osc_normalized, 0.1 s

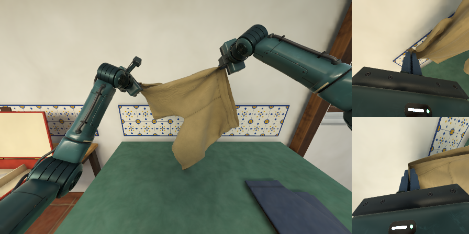R 719 -210 1429, 95 2 -30, -27 -37 -89, 3. L 708 183 1345, 96 -6 -26, -24 -62 -75, 3. Base. Head 0 22. Camera 122 0 1420, 93 0 -38, 0 -100 0

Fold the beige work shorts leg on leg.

[0.000, 0.000, 0.000, 0.000, 0.000, 0.000, 0.98, 0.000, 0.000, 0.000, 0.000, 0.000, 0.000, 1.00, 0.000, 0.000, 0.000, 0.000, 0.000]
